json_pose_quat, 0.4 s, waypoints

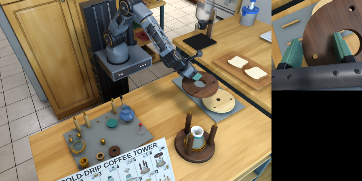R 558 223 1091, 17 71 -68, 97 -24 0, 61. Base. Camera 1201 -455 1837, -65 32 -69, 50 86 -7
{"arm": {"position": [0.558, 0.223, 1.091], "rotation": [0.248, -0.721, -0.566, -0.315], "gripper": 0.061}, "base": [0.000, 0.000, 0.000]}

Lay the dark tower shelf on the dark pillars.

{"arm": {"position": [0.681, 0.115, 1.116], "rotation": [0.229, -0.736, -0.558, -0.306], "gripper": 0.053}}
